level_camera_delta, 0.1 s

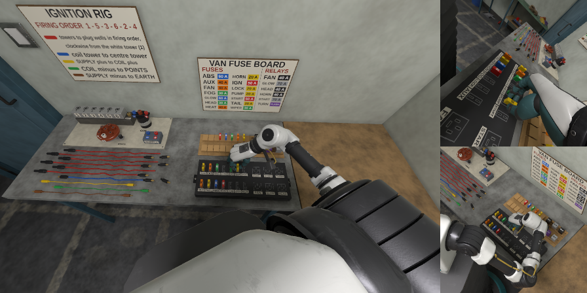R 74 658 352, -1 100 -1, -100 -1 2, 9, tips 15 35 124, 24 59 125, 6 59 125, -10 43 56, -22 42 51. Base. Head -25 55. Camera 720, 0 82 57, 100 0 0

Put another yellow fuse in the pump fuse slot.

R500499500500500500503t500499500i500502500m500502500r500500500l500500500
